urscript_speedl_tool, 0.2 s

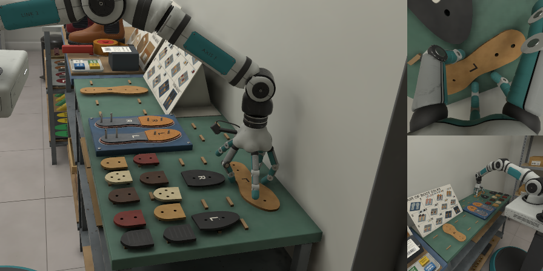R 165 623 1107, 0 100 0, 93 0 36, 71, tips 0 -44 146, 113 -37 129, 26 35 147, -25 35 147, -113 -37 129. Base. Camera 641, 3 42 91, 100 -8 0

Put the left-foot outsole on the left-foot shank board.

speedl(in_tool([0.000, 0.000, 0.000, 0.00, 0.00, 0.00]), a=5)
rq_move(181)
set_thumb([0.000, 0.076, -0.001])
set_index([-0.005, -0.001, 0.001])
set_middle([-0.040, -0.049, 0.000])
set_ring([0.031, -0.045, 0.000])
set_little([0.000, 0.000, 0.000])
set_base([0.000, 0.000, 0.00])
